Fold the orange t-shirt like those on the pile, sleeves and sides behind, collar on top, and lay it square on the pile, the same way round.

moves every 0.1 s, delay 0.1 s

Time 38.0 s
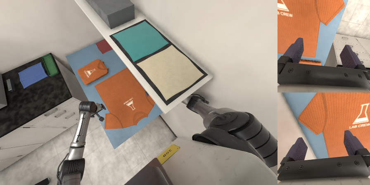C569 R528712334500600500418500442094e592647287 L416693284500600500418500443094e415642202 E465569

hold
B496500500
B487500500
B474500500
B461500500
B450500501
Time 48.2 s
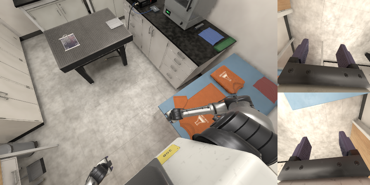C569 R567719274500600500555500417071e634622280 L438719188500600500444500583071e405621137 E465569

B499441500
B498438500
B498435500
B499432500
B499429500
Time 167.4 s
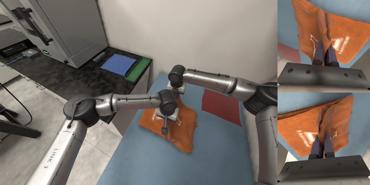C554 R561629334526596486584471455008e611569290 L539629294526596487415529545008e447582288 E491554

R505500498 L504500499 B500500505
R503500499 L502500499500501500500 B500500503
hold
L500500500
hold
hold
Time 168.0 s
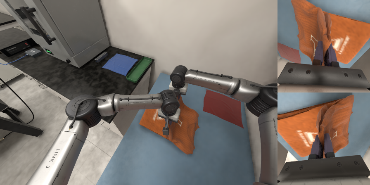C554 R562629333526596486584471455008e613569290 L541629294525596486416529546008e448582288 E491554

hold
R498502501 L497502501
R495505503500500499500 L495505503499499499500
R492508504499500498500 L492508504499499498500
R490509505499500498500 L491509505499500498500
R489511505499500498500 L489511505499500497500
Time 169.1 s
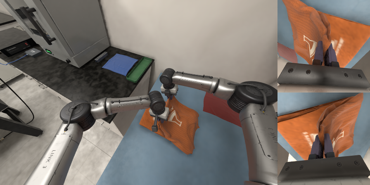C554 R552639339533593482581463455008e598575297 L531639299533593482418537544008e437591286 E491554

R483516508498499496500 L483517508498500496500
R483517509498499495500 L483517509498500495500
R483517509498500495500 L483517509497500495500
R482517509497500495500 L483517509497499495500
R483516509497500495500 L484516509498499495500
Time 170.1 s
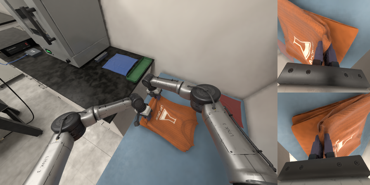C554 R535656348548584475574446460008e566588304 L514656308548584474426554540008e422606279 E491554

R489511506498500496500 L489512505498500496500
R490510505498500496500 L490510505498500496500
R492508504498500497500 L491508505498500497500
R493506504499500497500 L493506504499500498500
hold
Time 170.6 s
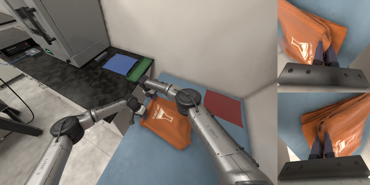C554 R530661350553580471570440462008e551594303 L509661311552580472430560539008e419610277 E491554

L499501501
R500500500
hold
hold
hold
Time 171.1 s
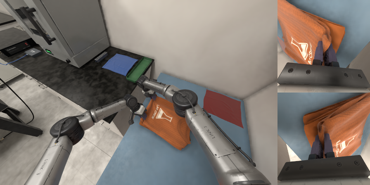C554 R530662350553580472570440462008e550594302 L509662311553580472430560538008e419610277 E491554

hold
hold
L500500500499499499500
R499500501499499500500
R499500502 L501500501499499500500
R499500502500498500500 L502499501500498500500
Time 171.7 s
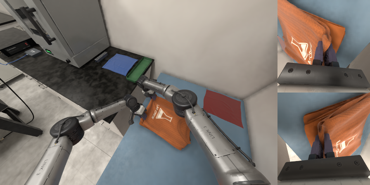C554 R530662351553580471571440463008e549594302 L509662311553580471430561537008e420611276 E491554

R499500502500498500500 L502499501500498500500
R499500502500498500500 L502500501500498500500
R499500502500498500500 L502500501500498500500
R499500503500498500500 L502500501500498500500
L501500501500498500500
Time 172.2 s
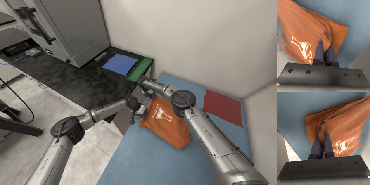C554 R530662352554580474572440465008e548595302 L510662311554580473428560535008e420610277 E491554

R498500501500499500500
R499499501500499500500 L500500500500499499500
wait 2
R500500500
hold
L500500500500500501500
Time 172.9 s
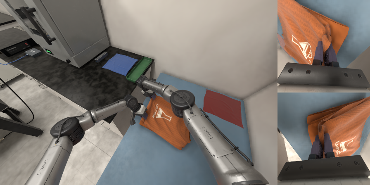C554 R529662352554580474572440466008e548595302 L510662311555579474428561534008e419611276 E491554

R500500499 L499500500
R501500499500501500500 L499500500500501500500
R501500498500502500500 L498500500500502500500
R501500498500502500500 L498500500500502500500
R501500498500502500500 L498500500500502500500
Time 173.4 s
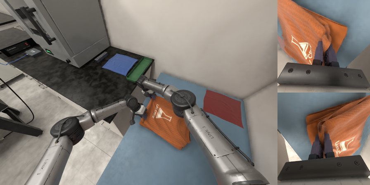C554 R530662351554580473572440464008e549595302 L510662311554580473428560536008e420610276 E491554

R501500498500502500500 L498501500499502500500
hold
R501500499500501499500 L499500500500501500500
hold
hold
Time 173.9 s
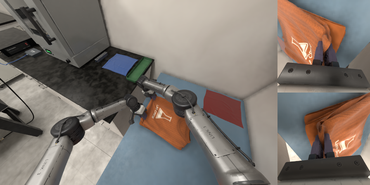C554 R530662351553580472570440462008e550595302 L509662311553580472429560537008e420610276 E491554

hold
R500500500500500500526 L500500500500500500525
hold
hold
hold
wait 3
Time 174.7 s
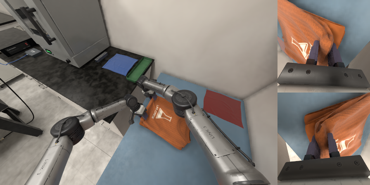C554 R530662351553580472570440462031e550595302 L509662311553580472429560537033e420610276 E491554

hold
hold
R498498502 L498497501500500499500
R496495503499500501500 L496495502
R493492504 L493492503
R492491504 L493491503
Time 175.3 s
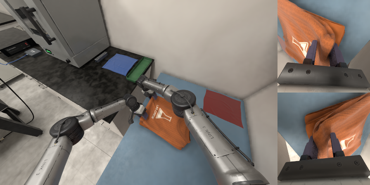C554 R529661352553580471571440463034e547594302 L508661312553580472429560537033e418610276 E491554

R492490504501500501500 L493490504501500501500
R493488504 L493489504501500502500
R494486504501500501500 L493486504501500502500
R494486503501500502500 L494485503501500502500
R494485503502500504500e509484504 L494485503502500504500
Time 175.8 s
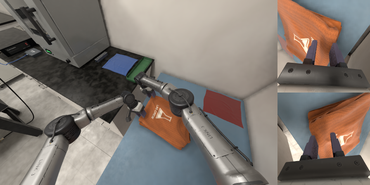C554 R525654354551581473572442462034e546591303 L504654314552581473428558538033e415606277 E491554

R496484502503500506500 L496484502503500506500e498481507
R498482503504500508500 L497482502504500508500
R498482502505500511500 L497482502505500510500
R498483501506500511500 L498483501505500511500
R499482500506501511500 L499482501505500511500
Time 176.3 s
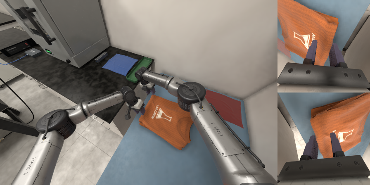C554 R523646355539589479579455459034e558581305 L502646315540589479421545542033e415595281 E491554

R499482500505501510500 L500482500505500510500
R500483501504500509500 L500483500505500509500
R500484500503500508500 L500484500504500508500
R501486499503500507500 L500485500504500507500
R501486500503500506500 L501487499503501506500
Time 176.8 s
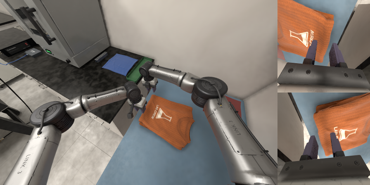C554 R523637355524596487585472455034e570576305 L502637315524596487415528544033e418585284 E491554

R501487500503500506500 L501488499503500506500
R501490500503500505500 L501489500502500505500
R502492499502500504500 L501491500502500504500
hold
hold
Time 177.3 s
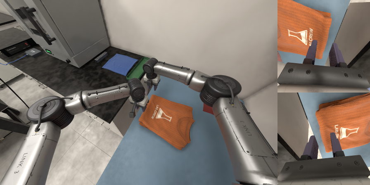C554 R524631355515598491587482454034e576574304 L502631315516598492413518546033e420580285 E491554

R499500500 L500500499
hold
R499499500500500500540 L500499500500500500540
R497498499501501500540 L497498499500500501540
R493496497501501501540 L493495498500501501540
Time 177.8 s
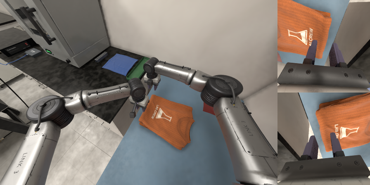C554 R523631354515598491587482454034e576574304 L502631314516598492413518546033e420580285 E491554

R488493495501500501540 L489493496501501501540
R485491494501500501540 L485491495501500502540e487490497
R483489494501500502540 L483490494501500502540e485489496
R482488494501500502537 L482488493501500502540e483488495
R480487493501500502500 L481487493501500502540
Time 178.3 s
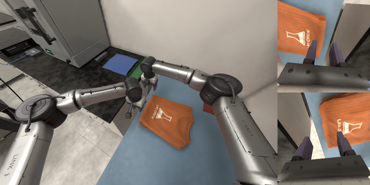C554 R516627352513599493587486453071e574572305 L495627312513599493413514547035e413575283 E491554

R479488492501500502500 L479487492501500502540
R480487492501500502500e491491501 L480487492501500502540
R481488493501500502500 L481488493500500502536
R483489494 L483489494500500502500
R484491494500499502500 L485490494
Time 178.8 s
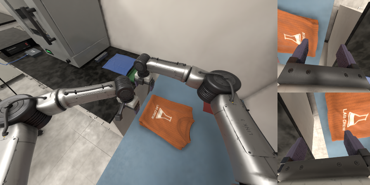C554 R506620348509599496588490453094e569568305 L485620308509599495412511547081e404570280 E491554

R487492495 L487492495501500501500
R491494496500500501500 L491494496501500501500
R495496498 L495497498
hold
hold
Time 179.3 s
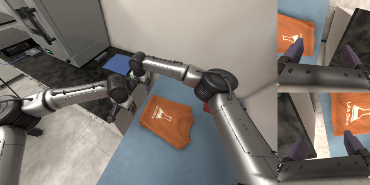C554 R501617346508600496588491453094e567567305 L480617306508600496412509547094e400569278 E491554

hold
hold
hold
hold
hold
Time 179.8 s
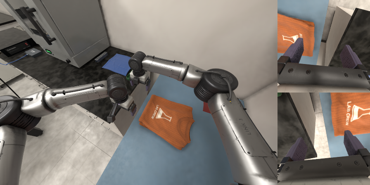C554 R501617346508600496588491453094e567567305 L480617306508600496412509547094e400569278 E491554

hold
hold
hold
hold
hold
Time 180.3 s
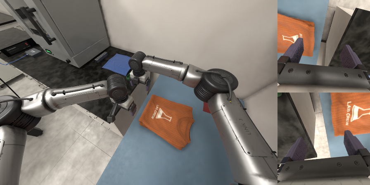C554 R501617346508600496588491453094e567567305 L480617306508600496412509547094e400569278 E491554

done
